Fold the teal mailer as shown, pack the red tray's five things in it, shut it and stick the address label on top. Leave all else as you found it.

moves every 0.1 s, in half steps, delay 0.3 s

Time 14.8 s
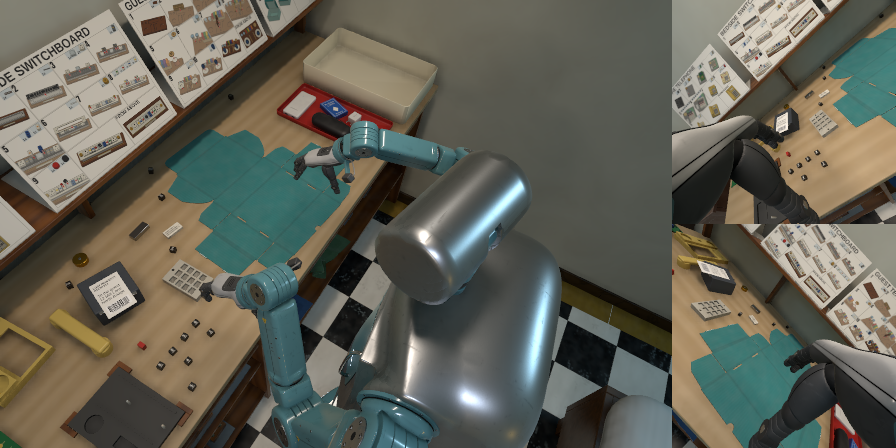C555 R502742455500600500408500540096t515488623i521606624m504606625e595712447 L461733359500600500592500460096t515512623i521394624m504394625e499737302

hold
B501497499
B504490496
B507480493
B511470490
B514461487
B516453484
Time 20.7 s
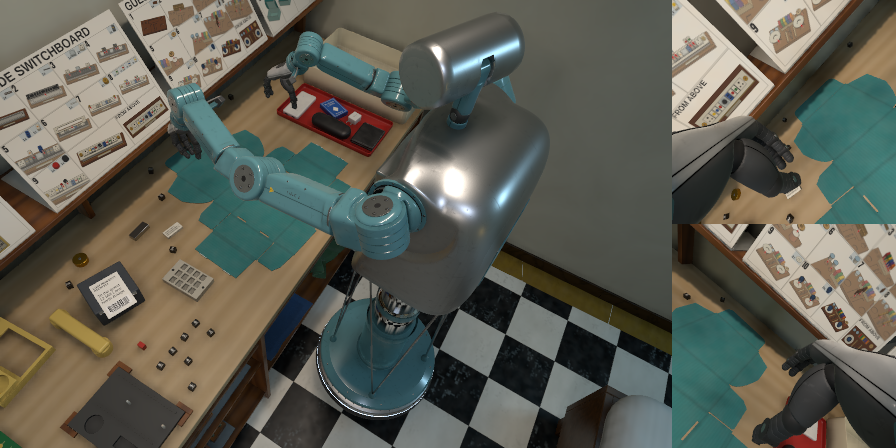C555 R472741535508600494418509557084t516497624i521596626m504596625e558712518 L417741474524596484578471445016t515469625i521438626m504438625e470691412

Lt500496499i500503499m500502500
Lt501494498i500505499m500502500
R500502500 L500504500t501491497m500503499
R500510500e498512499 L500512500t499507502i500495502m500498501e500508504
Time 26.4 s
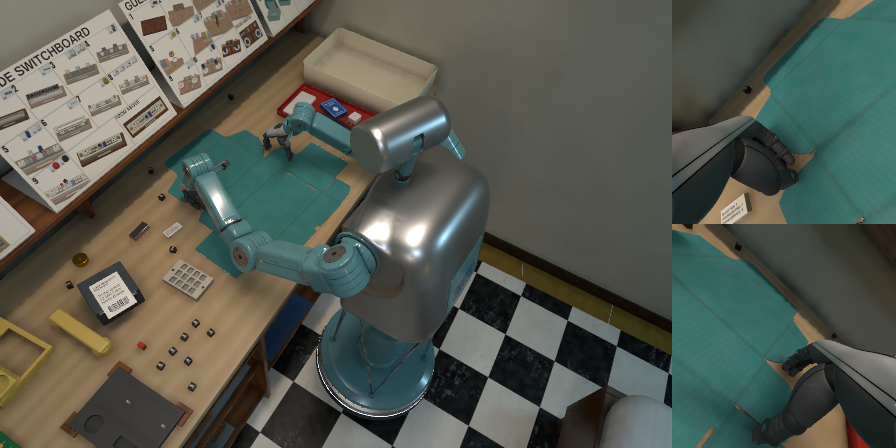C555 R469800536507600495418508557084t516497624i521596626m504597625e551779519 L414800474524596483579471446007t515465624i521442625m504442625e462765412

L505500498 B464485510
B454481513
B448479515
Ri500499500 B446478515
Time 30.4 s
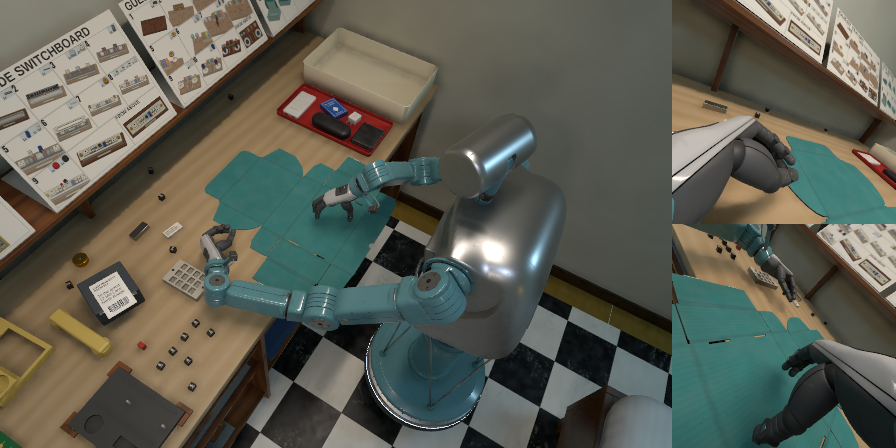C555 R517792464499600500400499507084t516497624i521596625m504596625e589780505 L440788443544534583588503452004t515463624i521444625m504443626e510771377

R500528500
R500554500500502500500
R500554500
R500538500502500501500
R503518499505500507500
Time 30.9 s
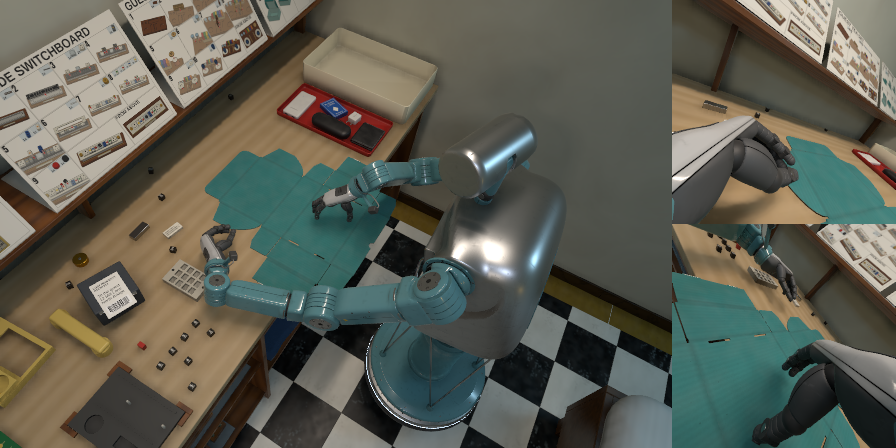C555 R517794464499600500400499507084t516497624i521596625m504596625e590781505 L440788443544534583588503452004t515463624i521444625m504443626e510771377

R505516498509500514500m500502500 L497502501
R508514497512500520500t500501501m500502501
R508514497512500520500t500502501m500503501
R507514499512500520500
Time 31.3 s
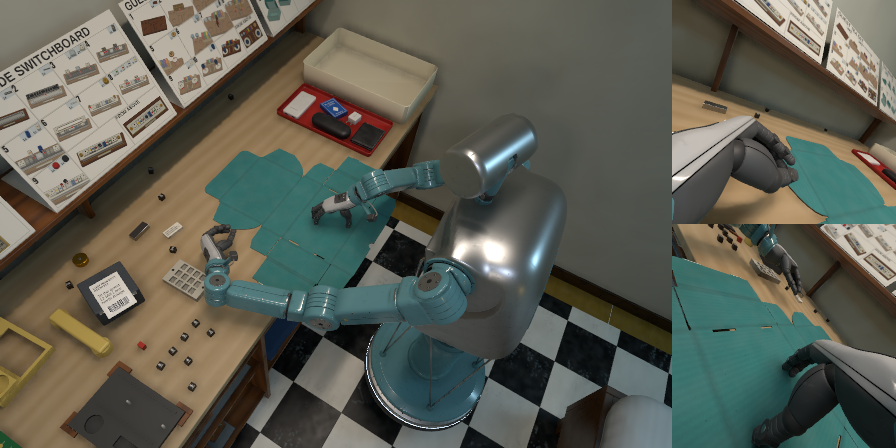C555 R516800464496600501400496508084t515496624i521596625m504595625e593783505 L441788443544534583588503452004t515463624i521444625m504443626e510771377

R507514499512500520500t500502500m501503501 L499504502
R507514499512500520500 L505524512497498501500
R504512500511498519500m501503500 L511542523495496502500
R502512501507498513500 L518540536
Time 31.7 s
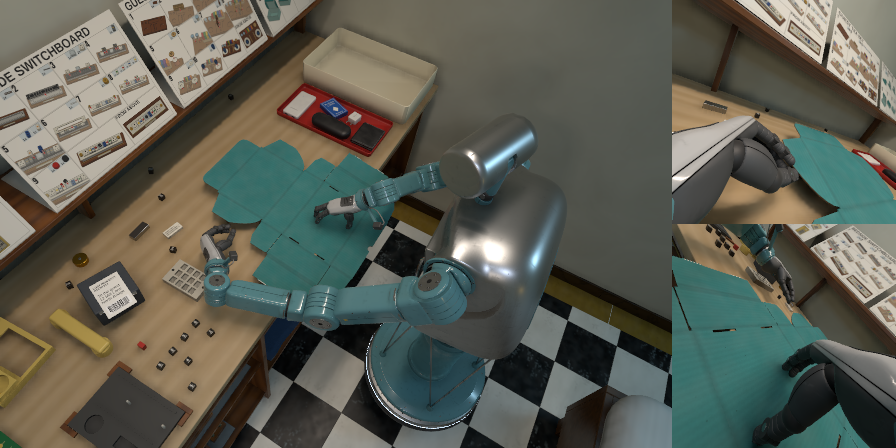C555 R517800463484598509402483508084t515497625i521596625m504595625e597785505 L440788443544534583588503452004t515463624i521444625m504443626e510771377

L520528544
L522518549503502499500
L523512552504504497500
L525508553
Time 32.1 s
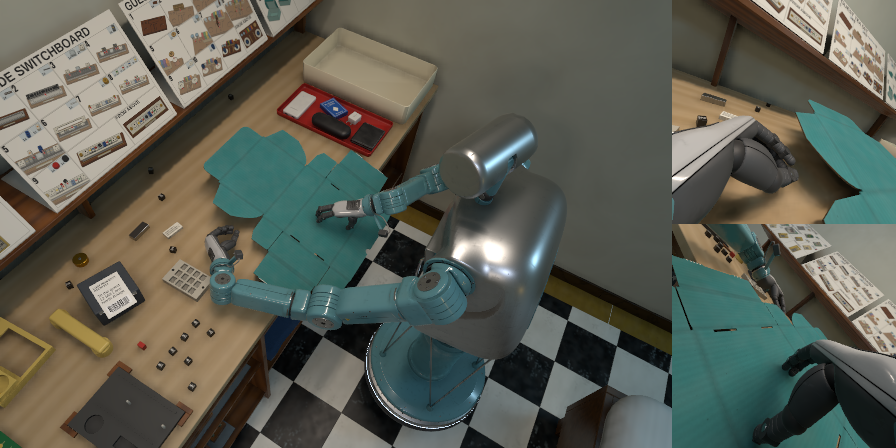C555 R518799463471594516405469505084t515497624i521596625m504597625e601787505 L442794446542536583589503454004t515463624i521444625m504443626e512774379

L525506553
L525504551
L523502548
L514502530
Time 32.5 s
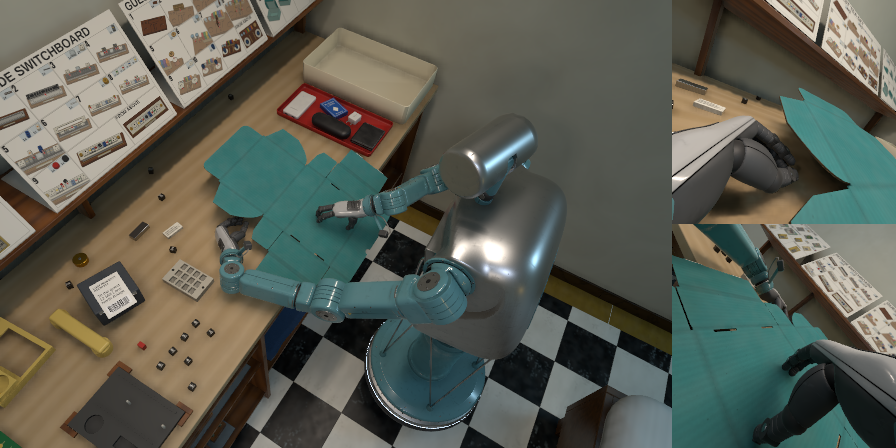C555 R518799463470594516405469505084t515497624i521596625m504597625e601787505 L448797458544534583588503452004t515463624i521444625m504443626e515775385

Rm500501500 L503502511
hold
Rm500501501
Rm500501501
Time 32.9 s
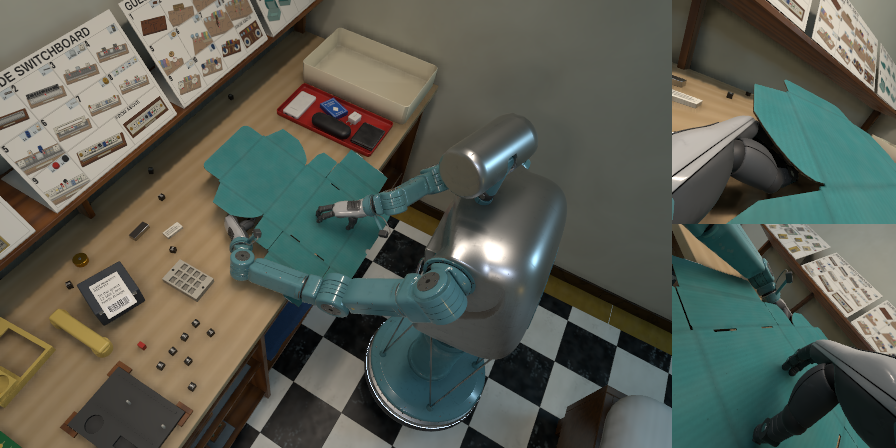C555 R518799463470594516405469505084t515497624i521596625m504597625e601787505 L453798468544534583588503452004t515463624i521444625m504443626e518776389

hold
L497502501
hold
L497502501
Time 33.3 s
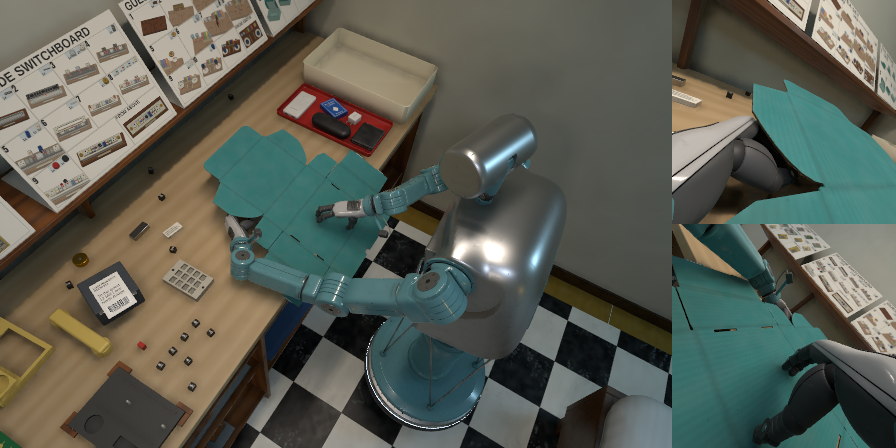C555 R518799463470594516405469505084t515497624i521596625m504597625e601787505 L453798468544534583588503452004t515463624i521444625m504443626e518776389

hold
L497502501
Rm500501500
R495514504496500494500t500501501
R492516507489500481500
R488504510484502469500i500499500e467480503
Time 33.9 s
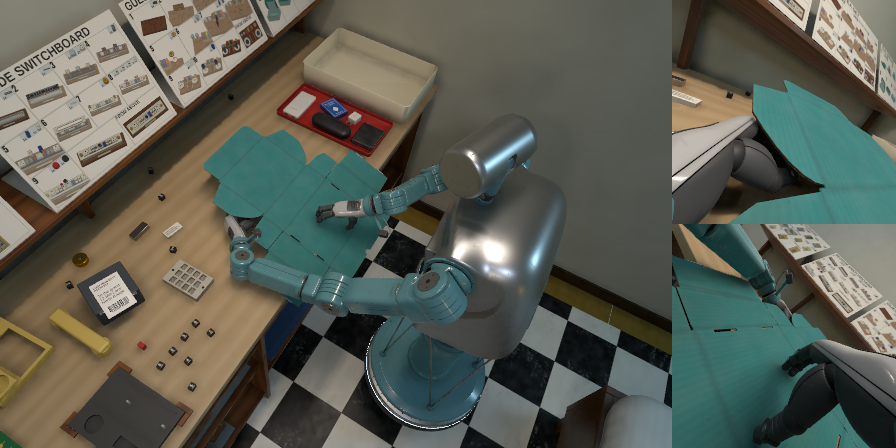C555 R518799463470594516405469505084t515497624i521596625m504597626e601787505 L453798468544534583588503452004t515463624i521444625m504443626e518776389

R488482510479502462500t501510501i500494501m500498500
R490468506478504473500t501522500i500486501m500493500
R495472502481510493500t501535497i500478500m500488499 L500498500502500501500
R496484500486516509500t501525497i500483500
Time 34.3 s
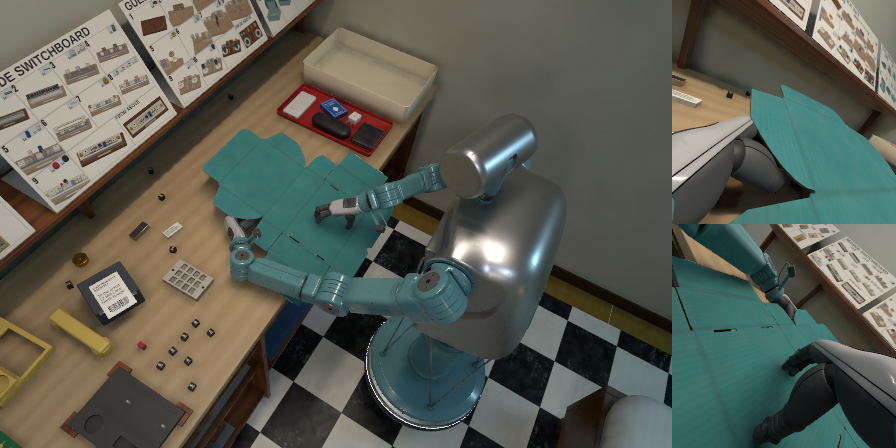C555 R517799463482598510402482507084t515498625i521596625m504597625e597785505 L453798468544534583588503452004t515463624i521444625m504443626e518776389

R496492498489518517500t499488499i500505499m500499500
R496496498490518520500t499482501i500508500m500498501
R496498498492520520500
R496500498491520522500t500498499i500498499m500494500
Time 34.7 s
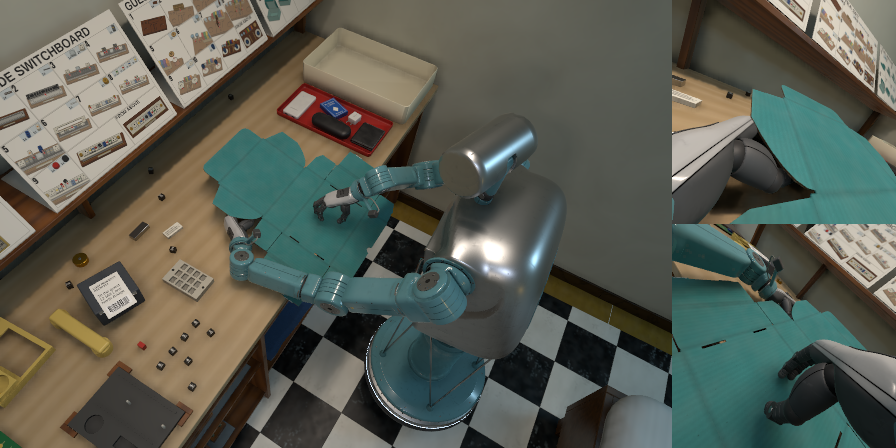C555 R516794464491600497402492516038t516528624i521576626m504586625e593783504 L452798468544534583588503452004t515463624i521444625m504443626e518776389

R496500498489520521500
R496500498489520521500t500505500i500497500m500496500
R496498495491520522500t500501500m499500500
R496500495491520522500t500510500i500494500m500497500
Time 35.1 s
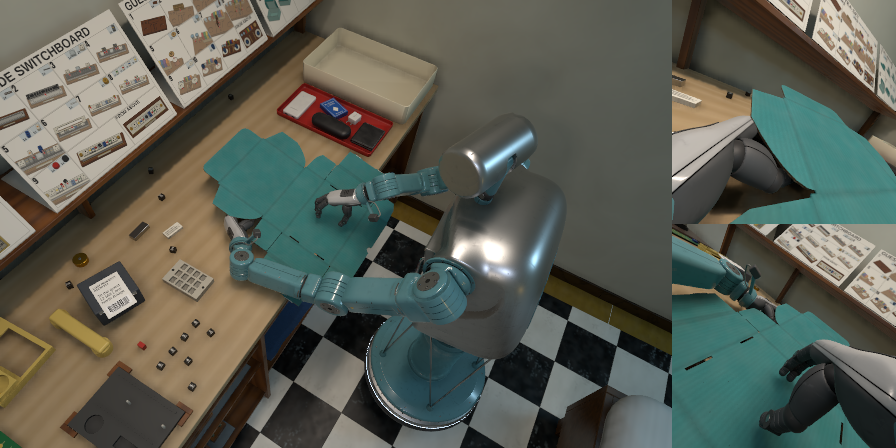C555 R514793463475596492407479531057t515511625i521583626m504584625e598788501 L452798468544534583588503452004t515463624i521444625m504443626e518776389

R496500495490522520500t500501500i500498500
R496500495490522520500t500504500i500495500m500492500e518516478
R496500495491520522500t500503500i500495500m500495500
R496502498491520522500m500491500
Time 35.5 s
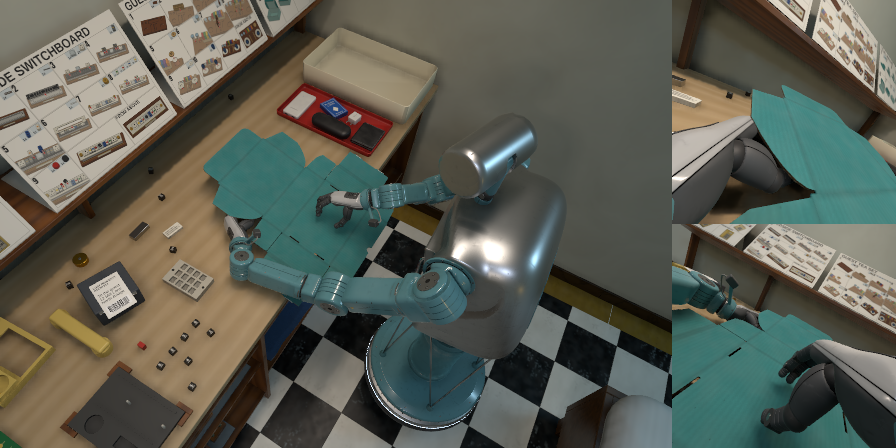C555 R513793462458590490418467546049t515516624i521579626m504581625e604792497 L452798468544534583588503452004t515463624i521444625m504443626e518776389

R496502495489520521500t500504500i500495500m500495500
R496500495489520521500t500508500i500495500m500495500
R496500495492520520500t500504500i500495500m500495500
R496500495492520520500t500507500i500495500m500495500
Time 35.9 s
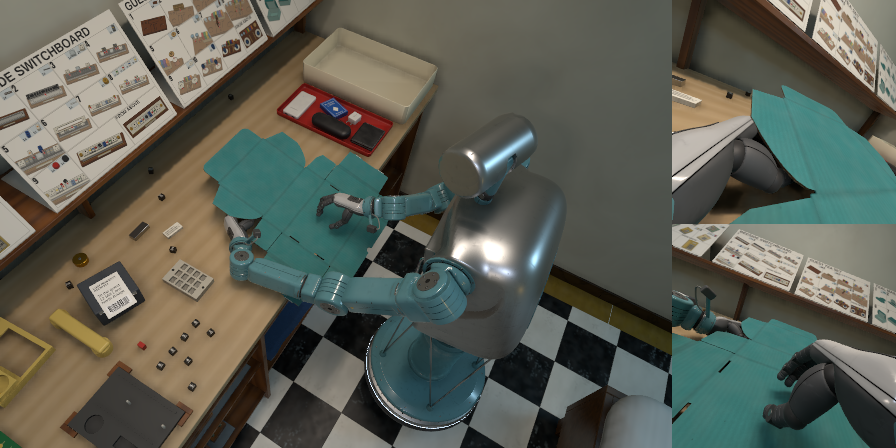C555 R511793462443582491432460561038t515520624i521573625m504573625e608796491 L452798468544534583588503452004t515463624i521444625m504443626e518776389

R495502497491518518500t500504500i500495500m500495500
R496506498493514514500t500509500i500495500m500495500
R498512499495510511500t500504500i500495500m500495500
R499518497496506507500t500504500i500495500m500495500
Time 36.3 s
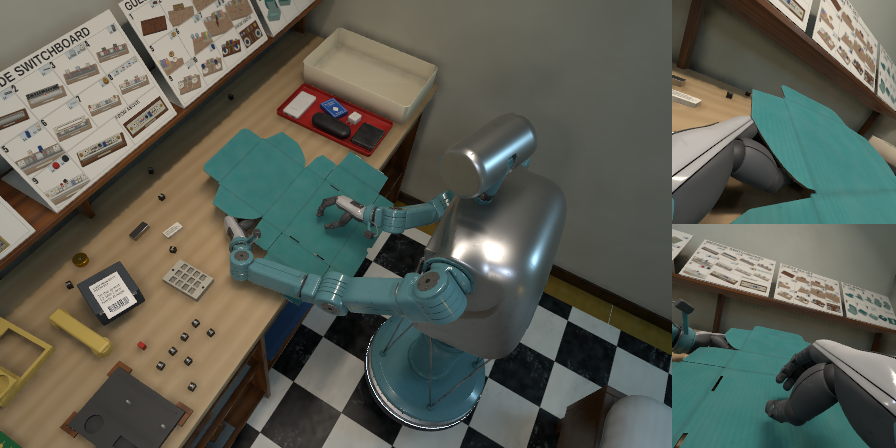C555 R510792461432573494447456572027t515526624i521568625m504567625e612799484 L452798468544534583588503452004t515463624i521444625m504443626e518776389

R498518499t500504500i500494500m500495500
R500524500i500494500m500495500e504500505
R500528500t499505500i500494500m500495500e505500507
R500532500t499505500i500494500m500495500e507502504
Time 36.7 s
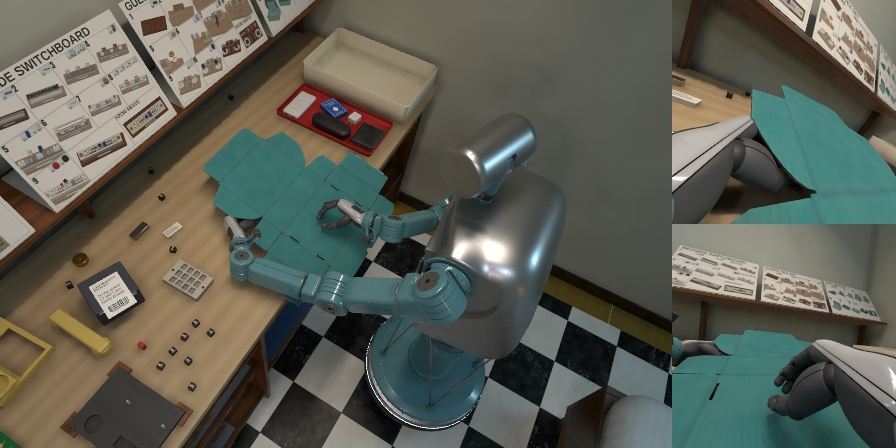C555 R509794461424565497459455579013t516533624i521561626m504560625e614800480 L452798468544534583588503452004t515463624i521444625m504443626e518776389

R500538500t499505500i500495500m500494500e509502500
R500538500t499505500e507502499
Rt500510496i499491496m500493497e504502500
Rt502523490i498482492m500487494
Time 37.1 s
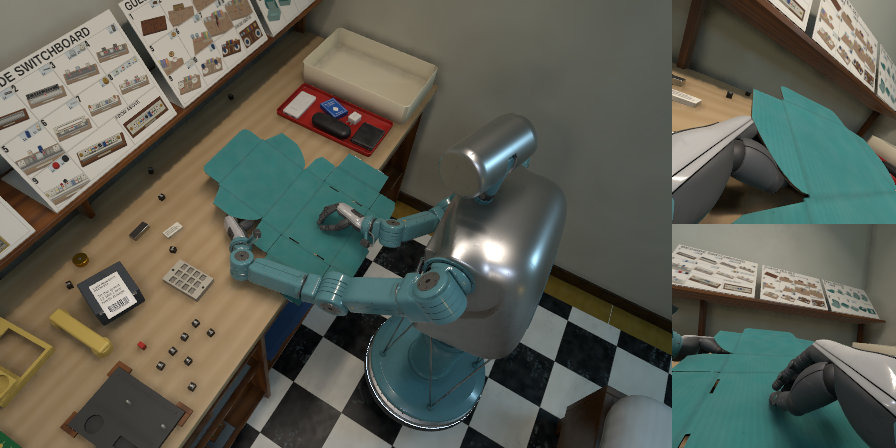C555 R509798461423564498460454579003t516537625i521555626m504557626e615800481 L452798468544534583588503452004t515463624i521444625m504443626e518776389

Rt504534481i498475487m501482491
Lt502500501
Rt506524486i495482490 L504486502498504499500
R497520496497500496500t506522487i497483490 L515462501498510499500t503499500
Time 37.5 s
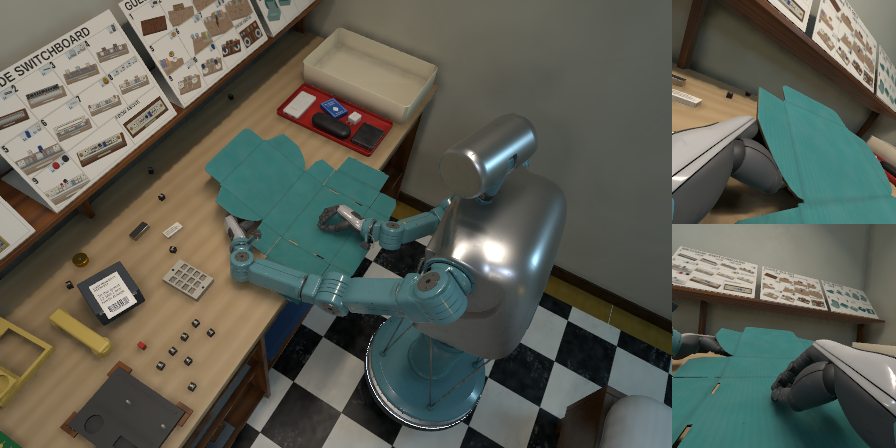C555 R509800461422563498460453579000t516543624i521552626m504558627e615800481 L453798468544533583588504452004t514463624i521444625m504443626e518776389

R497518496 L527448496498512499500t503499500
L537448485501514498500
L543456477501516498500t503500500e510522467
L549464475502518496500e504520453
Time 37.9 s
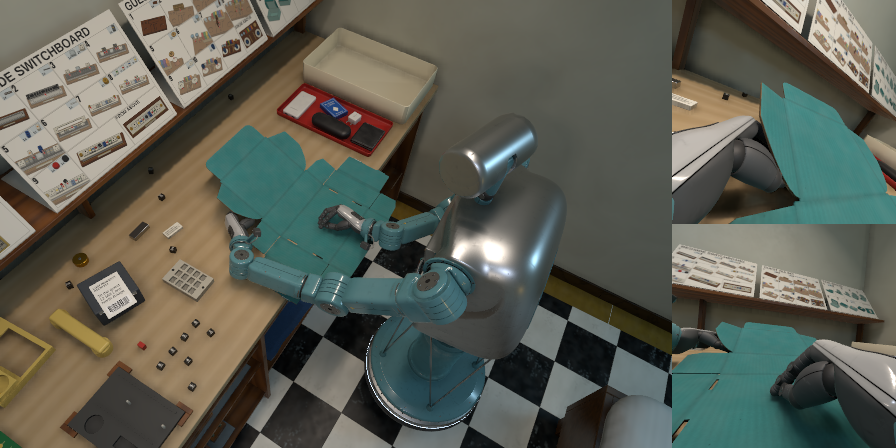C555 R509801461422563499460453579000t513553620i521545623m510558627e616800481 L454796468546533582587503450005t514463625i521444625m504443626e518776389

L552472473502520496500t503501500e500516448
L554478469502524496500t503502501e496510451
L556486470501528498500t503503501e499506463
L556496470500528500500
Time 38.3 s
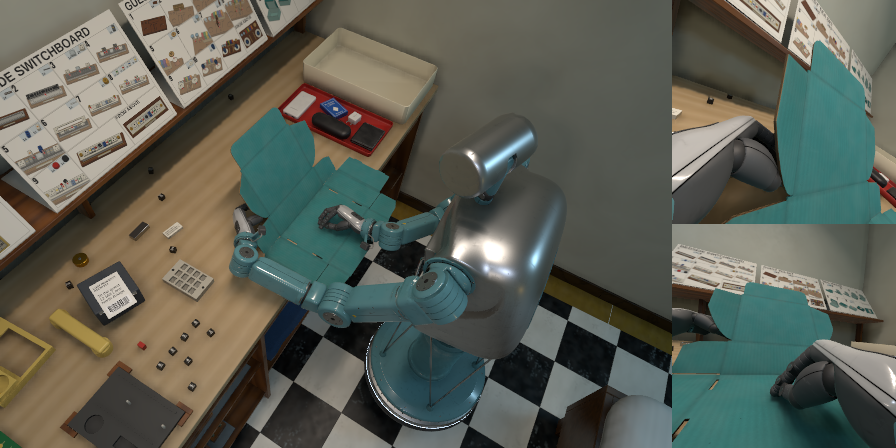C555 R509801461422563499461453579000t512553620i521544623m510559627e616800481 L462786464555532577581503441003t514461624i521443625m504443626e520781382

L554506469500528500500t502504501
L551518470497528501500
L542526474495524504500
L532528481495516509500t499505501
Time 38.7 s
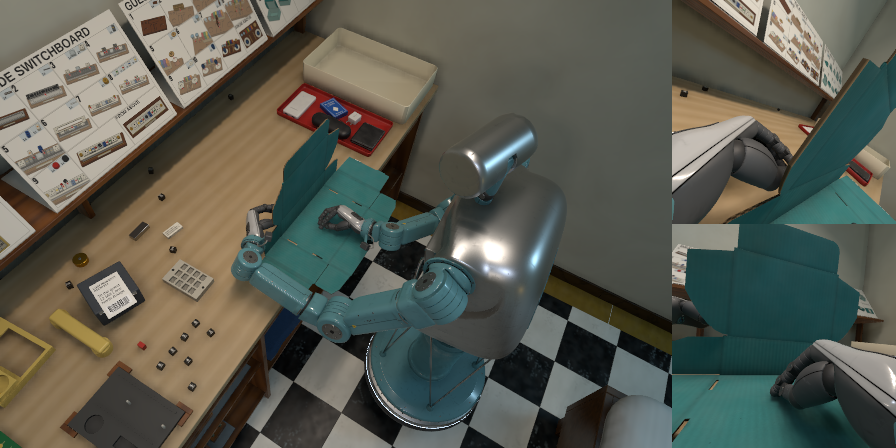C555 R509801461422563499461453579000t512553620i521544623m510559627e616800481 L476781456570531564567503426002t516461624i521443625m504443626e520783374

L520522488495510509500
L507512495t496505501
hold
Lt495504500
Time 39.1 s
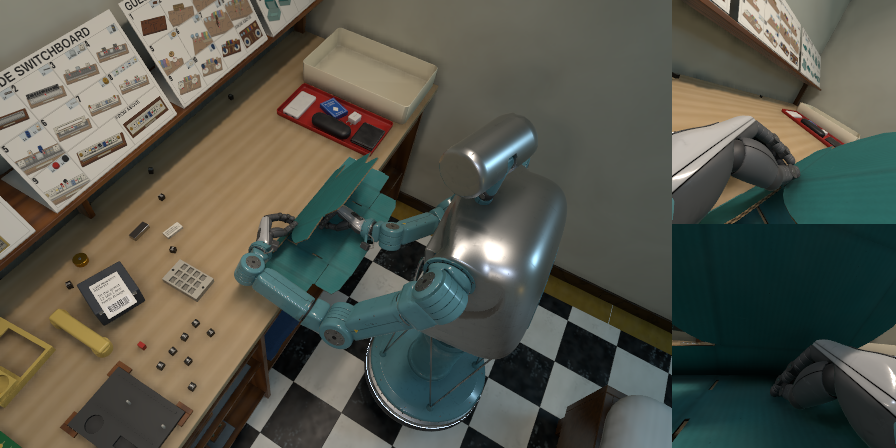C555 R509801461422563499461453579000t512553620i521544623m510559627e616800481 L486785451578534552554503416002t519461624i521443625m504443626e522785371

Lt495504500
hold
Lt496503501
hold
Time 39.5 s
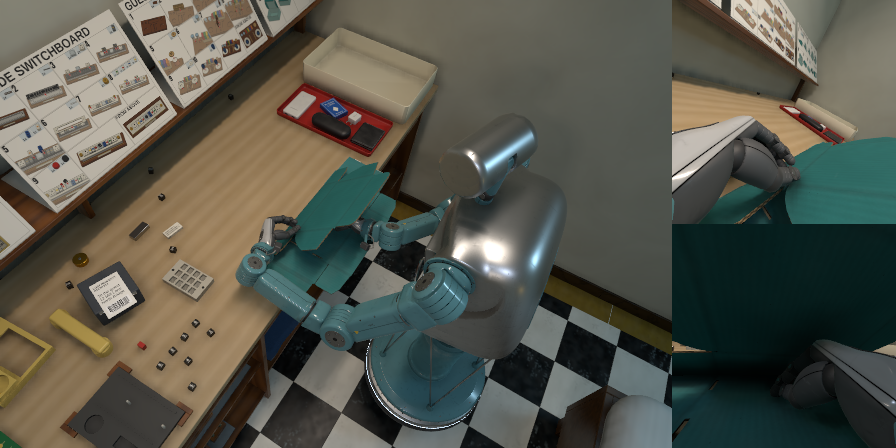C555 R509801461422563499461453579000t512553620i521544623m510559627e616800481 L488787450579537549552504414005t517463625i521443625m504443626e522785370

Lt497502501
hold
Lt498502500
hold
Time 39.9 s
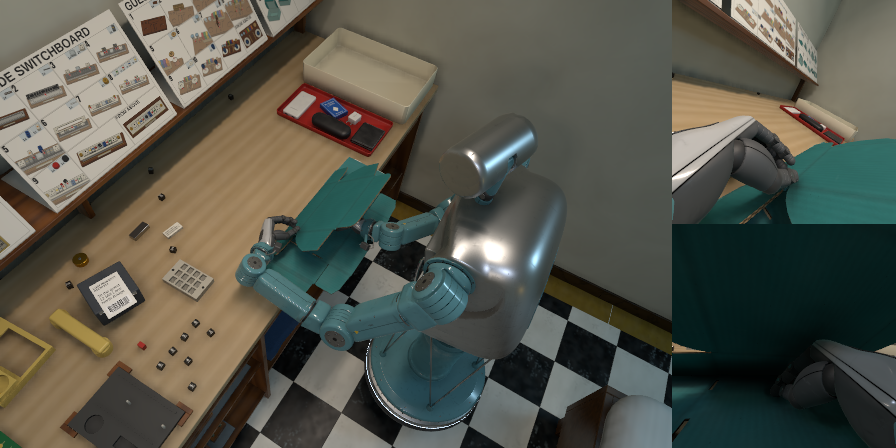C555 R509801461422563499461453579000t512553620i521544623m510559627e616800481 L487787450579537549552504414005t514464625i521443625m504443626e522785370

hold
L476484512504490493500t499501500
L451468525506478488500
L440472530505472491500
L440488530501470498500
L440506516495478506500t500499500
L442526495486488513500t501499500
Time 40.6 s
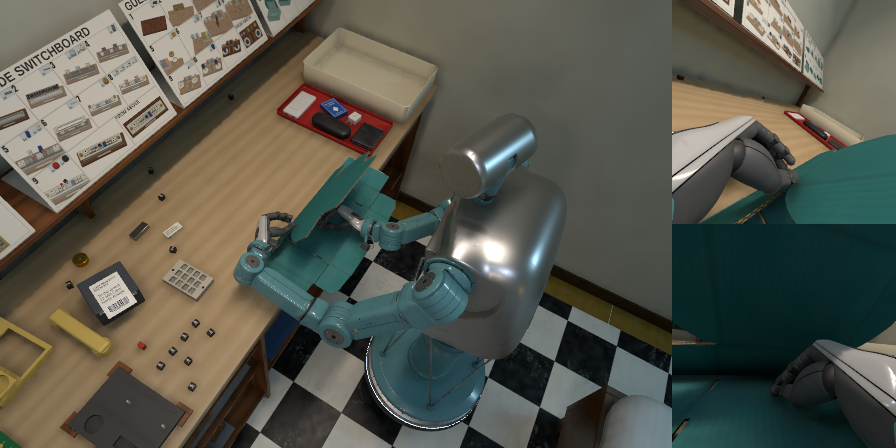C555 R509801461422563499461453579000t512553620i521544623m510559627e616800481 L482783452576532556558503419006t514464624i521443625m504443626e521784372

L444542474479500523500
L445552458472510528500t501499500
L447558450468514531500
L452554453469514529500
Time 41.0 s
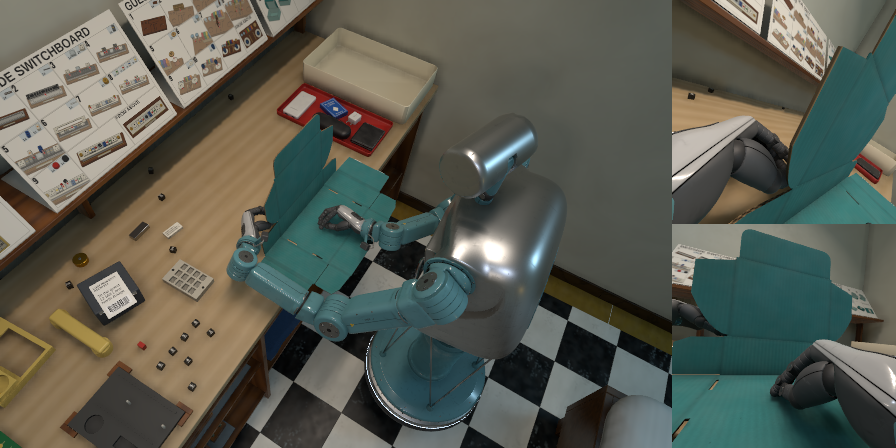C555 R509801461422563499461453579000t512553620i521544623m510559627e616800481 L469784456566538565570502428005t514464624i521443625m504443626e517780375

L470534471479508519500
L488512489
L496502498
L497500501500500500500
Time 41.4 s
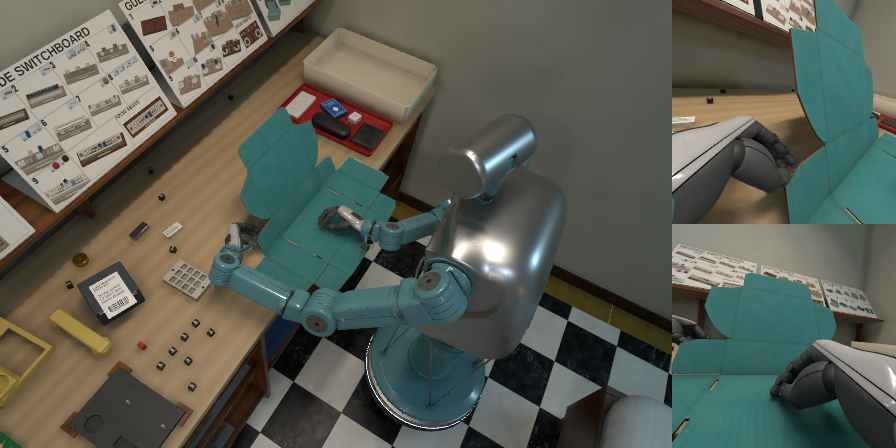C555 R509801461422563499461453579000t512553620i521544623m510559627e616800481 L458797445560563549563501422004t515463624i521443625m504443626e508770374

hold
hold
L500502500
hold
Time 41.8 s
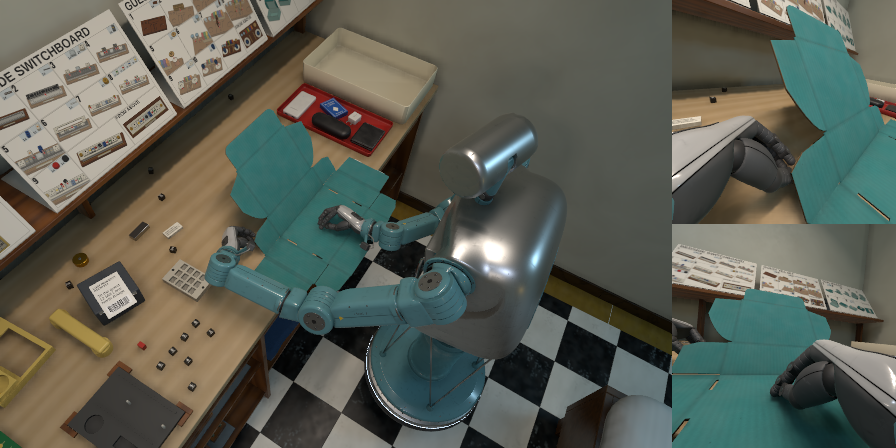C555 R509801461422563499461453579000t512553620i521544623m510559627e616800481 L457798444558567546562500421004t515463624i521443625m504443626e507768374

L512500490500502504500
L533498474498504513500
L551490466497506523500
L562478471498508530500t501500500
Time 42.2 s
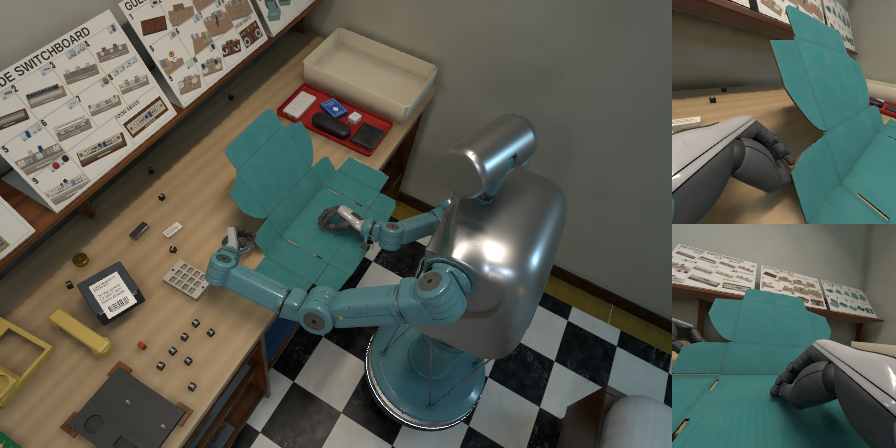C555 R509801461422563499461453579000t512553620i521544623m510559627e616800481 L457798444558567546562500421004t515463624i521443625m504443626e507768374

L565472484499512538500t501501500
L564470497501518546500
L561472509503524551500
L558478518505530556500
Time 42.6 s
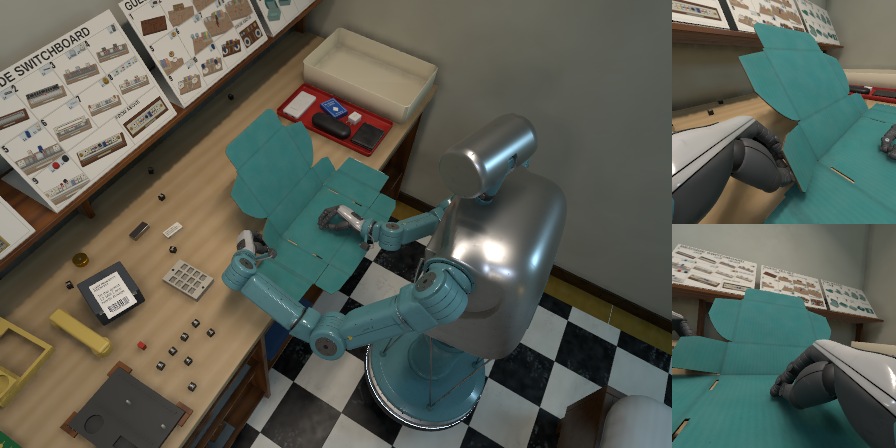C555 R509801461422563499461453579000t512553620i521544623m510559627e616800481 L468795437546578542557510418004t514462624i521443625m504443626e515779362

L552484526507534557500i500501500
L545490534508538556500
Rt507521487 L540496541507540553500
L533504546506542550500
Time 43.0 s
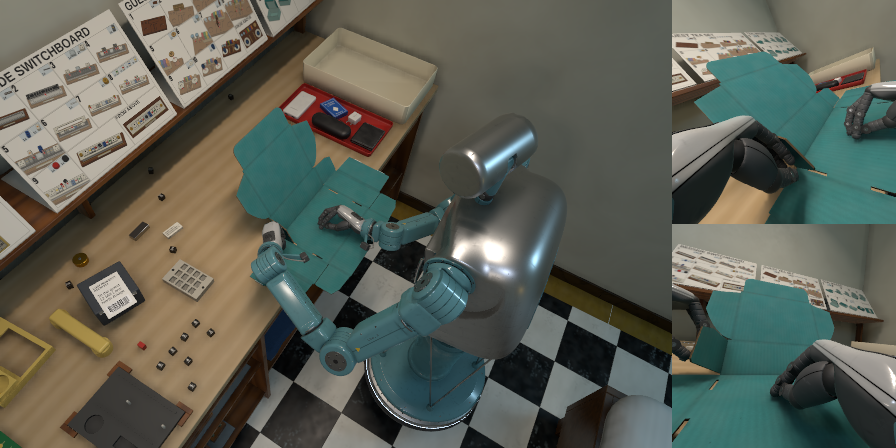C555 R509801461422563499461453579000t512553620i521544623m510559627e616800481 L479791439522590538537528411005t515463624i521443625m504443626e522784354

L525510551504544549500
L517514554501546546500
L507520553498544539500
L496524552495538531500
